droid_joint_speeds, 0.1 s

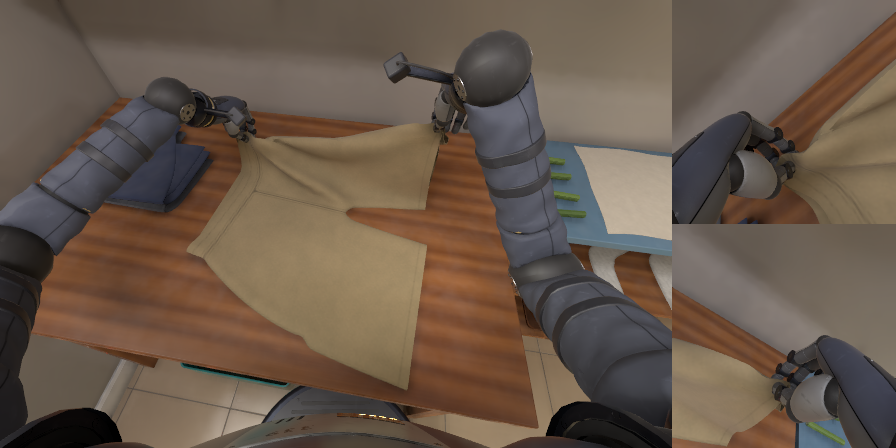R joints 46 18 -24 117 6 -115 38, 567 -194 205, 15 -5 -99, 94 -29 16, 0, tips 20 50 120, 25 61 126, 5 54 124, -12 52 122, -27 54 109. L joints 57 39 -53 84 48 -57 20, 690 209 89, 16 -5 -99, -94 30 -17, 0, tips 18 -47 121, 28 -59 126, 3 -57 125, -12 -52 122, -28 -54 109. Torso joints 626. Base. Camera 122 -1 547, 57 -1 -82, -1 -100 0

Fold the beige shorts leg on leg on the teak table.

[0.00, 0.00, 0.00, 0.00, 0.00, 0.00, 0.00, 1.00, 0.000, 0.000, 0.000, 0.000, 0.000, 0.000, 0.000, 0.000, 0.000, 0.000, 0.000, 0.000, 0.000, 0.000, 0.000, 0.00, 0.00, 0.00, 0.00, 0.00, 0.00, 0.00, 1.00, 0.000, 0.000, 0.000, 0.000, 0.000, 0.000, 0.000, 0.000, 0.000, 0.000, 0.000, 0.000, 0.000, 0.000, 0.000, 0.000, 0.000, 0.000, 0.00]
